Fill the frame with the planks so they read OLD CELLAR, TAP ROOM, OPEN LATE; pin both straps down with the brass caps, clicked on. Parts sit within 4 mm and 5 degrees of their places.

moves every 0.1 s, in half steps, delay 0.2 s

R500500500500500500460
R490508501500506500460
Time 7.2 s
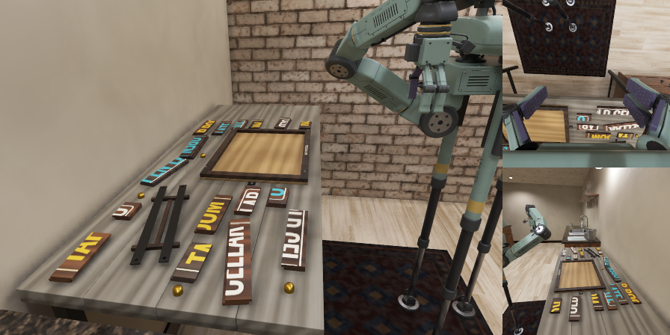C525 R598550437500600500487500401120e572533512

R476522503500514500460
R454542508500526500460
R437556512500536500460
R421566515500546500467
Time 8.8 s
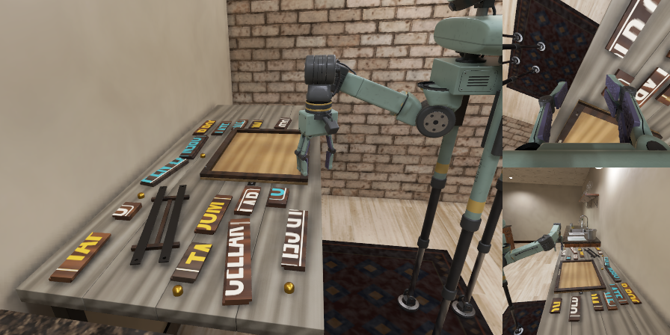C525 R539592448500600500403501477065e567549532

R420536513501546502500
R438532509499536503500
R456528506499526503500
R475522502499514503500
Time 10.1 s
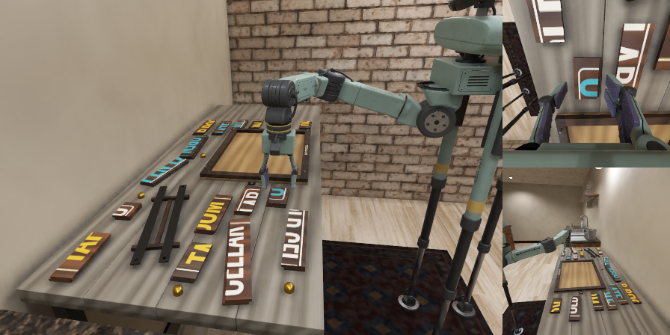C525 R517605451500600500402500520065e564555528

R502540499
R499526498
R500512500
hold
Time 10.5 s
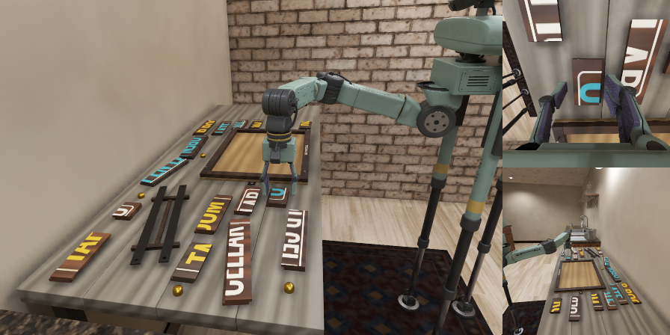C525 R517611451500600500402500520065e563558529

hold
R499500498500500500474
hold
hold
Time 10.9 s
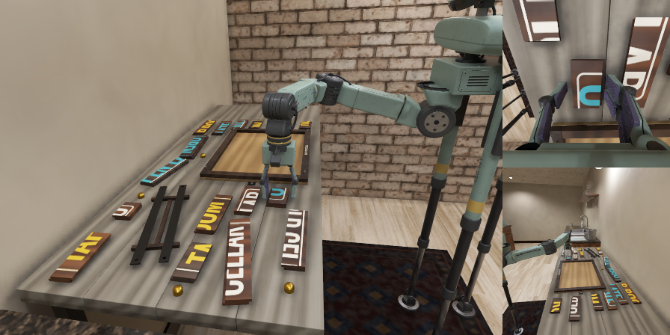C525 R517613451500600500402500520065e563559529

hold
hold
hold
hold
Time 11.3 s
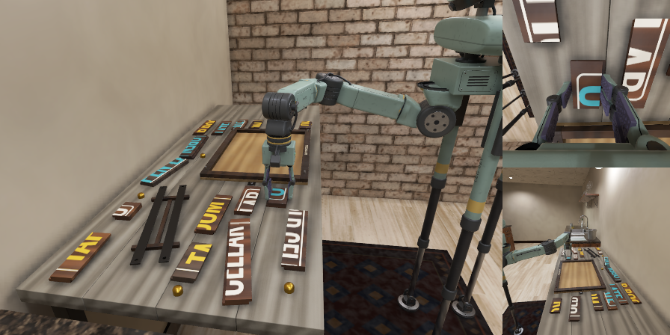C525 R517613451500600500402500520049e563559529

hold
hold
hold
R501480502
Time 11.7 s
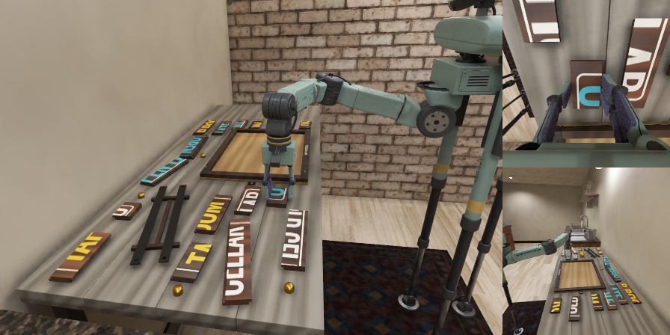C525 R517613451500600500402500520048e563559529

R501458504
R508446518
R514446538
R523460566
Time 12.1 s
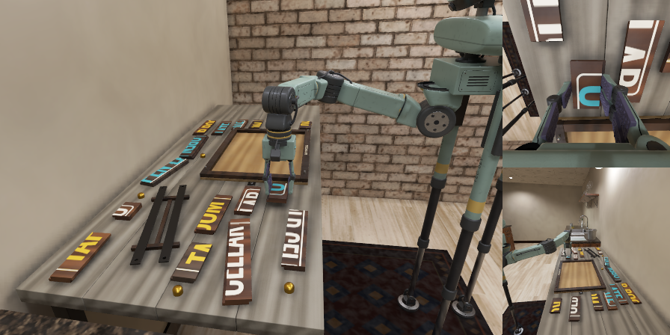C525 R517608452500600500402500520048e563557529

R530472587500498500500
R535488604
R540498611501498497500
R537506604501498497500
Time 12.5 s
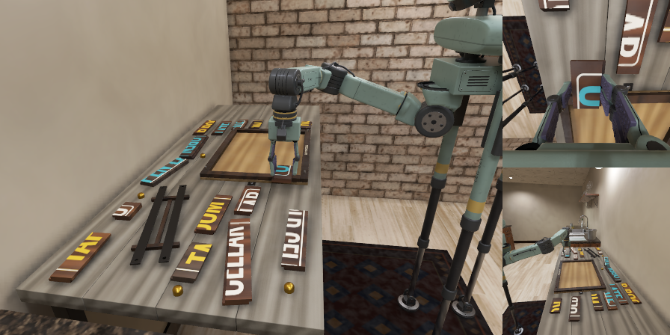C525 R523600469499600500402499520048e571552546

R533510590
R523516566501498497500
R516520543
R507520521
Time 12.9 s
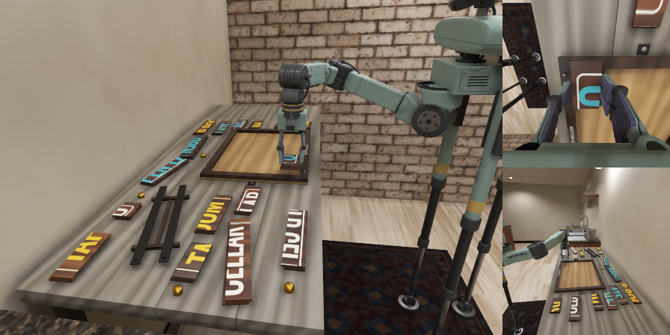C525 R530602488499600500402500518048e580553562

R502516508500500500500
R501510502
R500506500
hold
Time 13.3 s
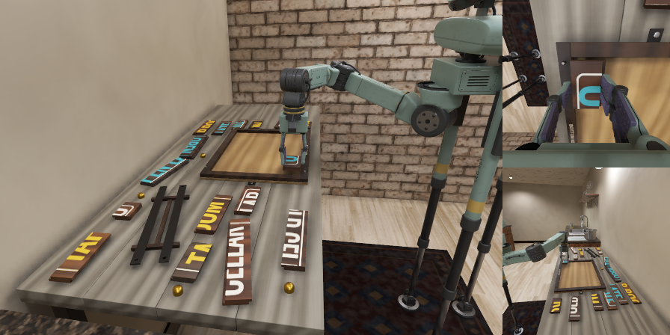C525 R531605491500600500402500518048e582555565

hold
hold
R499504498
R499510498500498500500
R499518498
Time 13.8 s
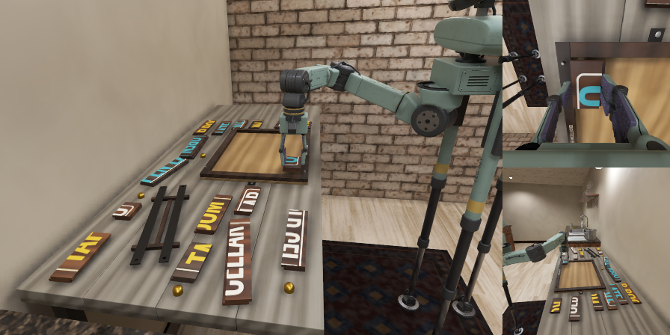C525 R531605490500600500402500518048e581555565

R499520498
R500516500
R502508499
R501502497
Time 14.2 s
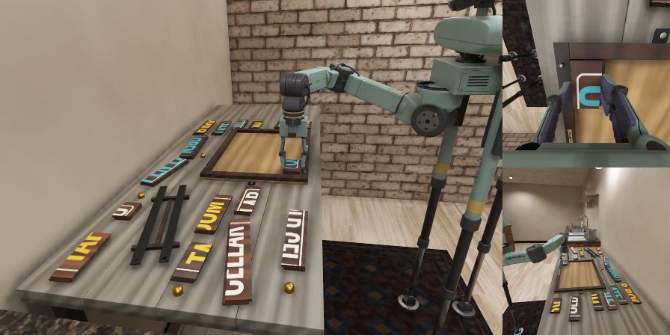C525 R531608490500600500401500517048e581556565

R503502495
hold
hold
R499502498500500500516
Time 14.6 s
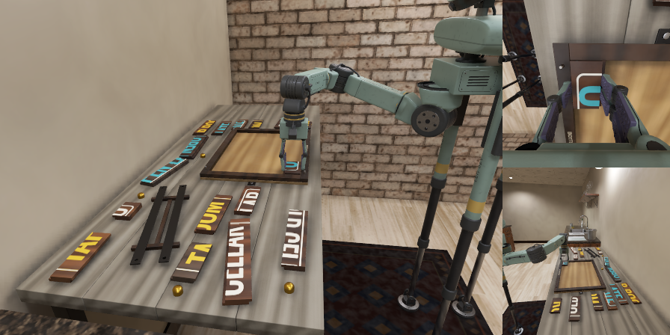C525 R531609490500600500402500517048e581557565

hold
hold
hold
hold
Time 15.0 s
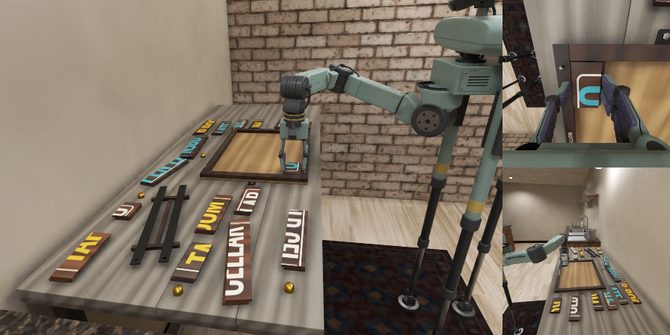C525 R531610489500600500402500517060e581557565

hold
R500490500
R500472500
R500458500
R502456499
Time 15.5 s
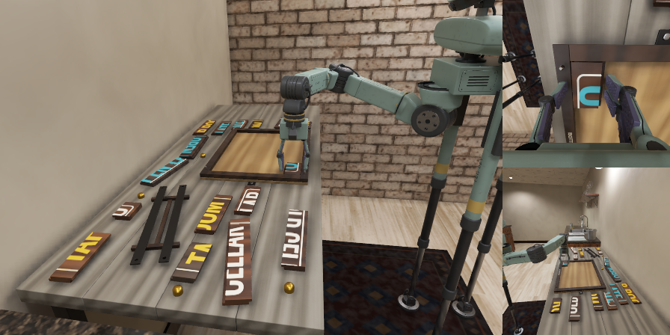C525 R531608489500600500402500517064e581555564

R502466499
R500482500
hold
hold
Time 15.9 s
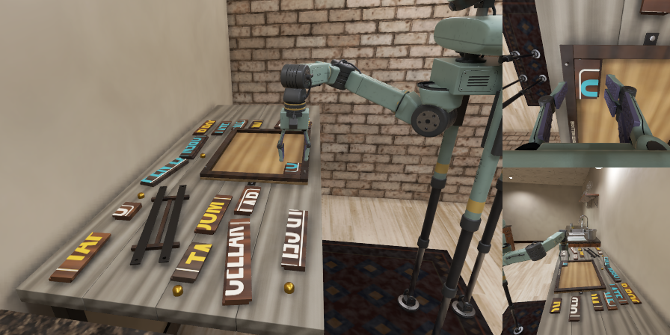C525 R531601489500600500402500517064e582553564

hold
B504504500
B512510499
B522517498
B530524497
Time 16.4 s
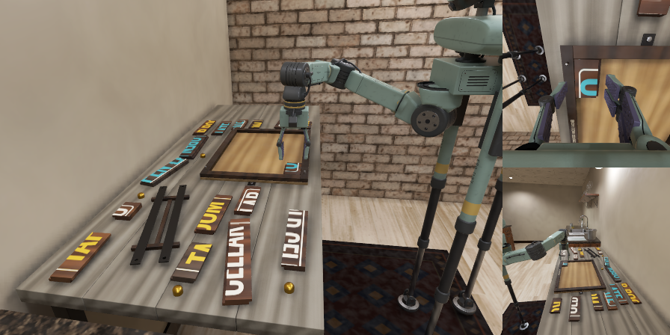C525 R530600488500600500402500518064e580552562

B537530497
B543535496
B548538496
R498502501 B551541495
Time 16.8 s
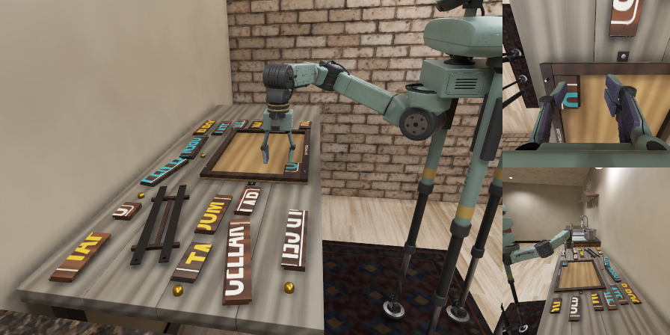C525 R514600480500600500402500518064e564552554

B552542495
B552542495
B550540496
B547538496
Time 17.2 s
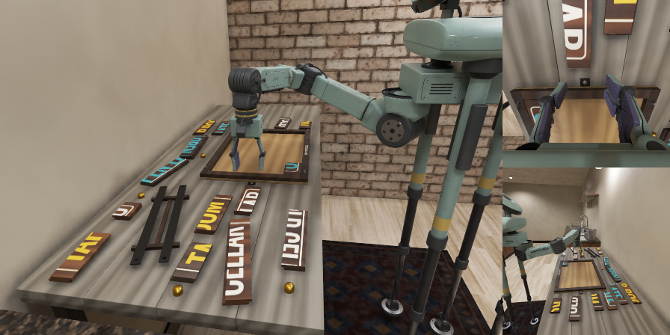C525 R489600469500600500402500520064e541552542

B541533497
B535528497
B527521498
B519515498
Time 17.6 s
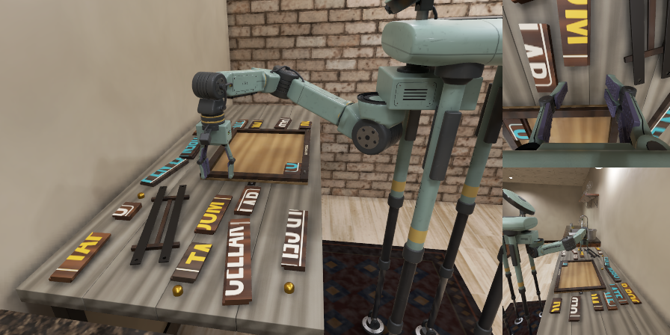C525 R471600460500600500402500521064e526552534

B510508499
hold
hold
hold
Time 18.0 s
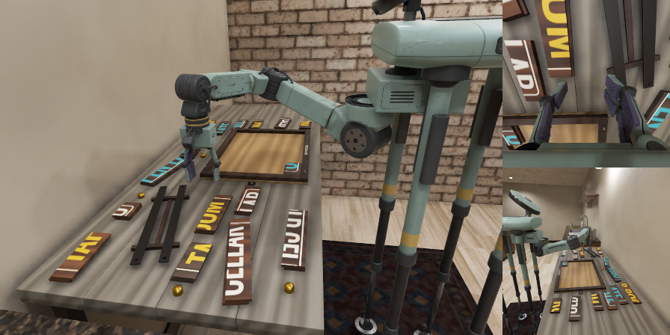C525 R464600457500600500402500521064e517552529

hold
hold
hold
R486500515500502500500
R467502536500504500500
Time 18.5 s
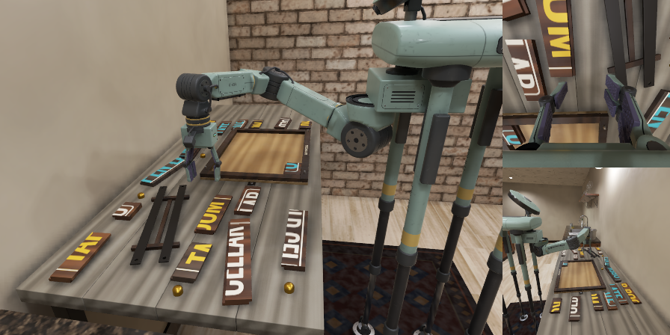C525 R464600457500600500402500521064e517552529

R447502559500508500500
R431502574500510500500
R420502586500512500500
R413502595500512500500
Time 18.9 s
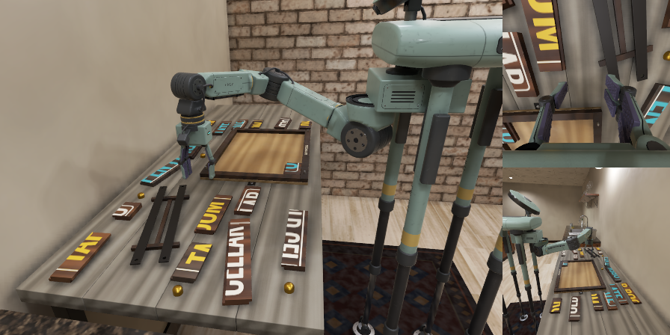C525 R458600464500600500403500524064e517553530

R410502598501512502500
R411504596501512502500
R416506592501512502500
R426510578501512502500
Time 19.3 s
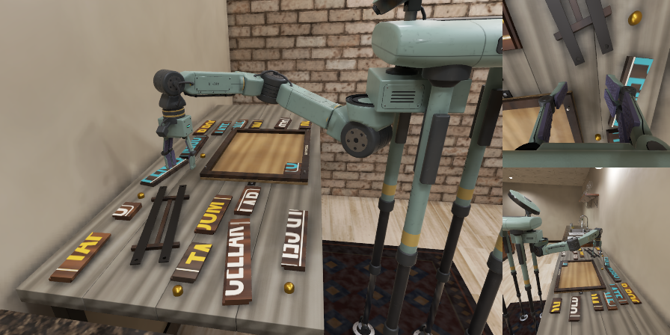C525 R438601485501600499406501533064e515556528

R445514559503508503500
R463516537503504503500
R482514516
R494512506501502502500
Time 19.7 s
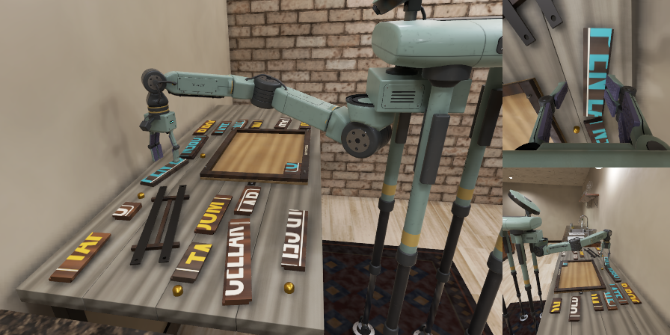C525 R425603500501600499408501540064e510559523

hold
R500504500
hold
hold
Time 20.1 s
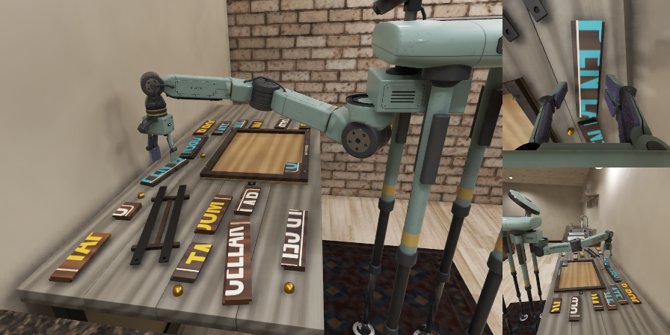C525 R423605501500600500409500541064e510560524

hold
R499520498
R499538498
R497542499
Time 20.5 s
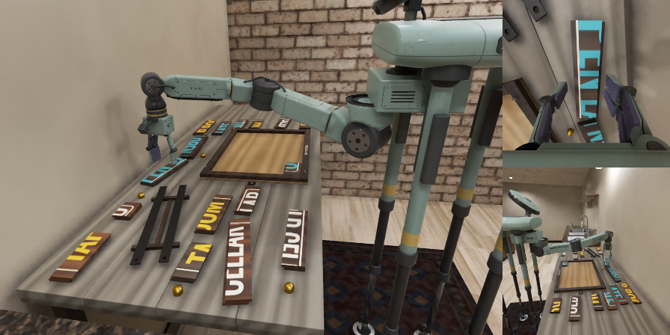C525 R423606501500600500409500541064e510560524

R498526501
R500512500
hold
hold
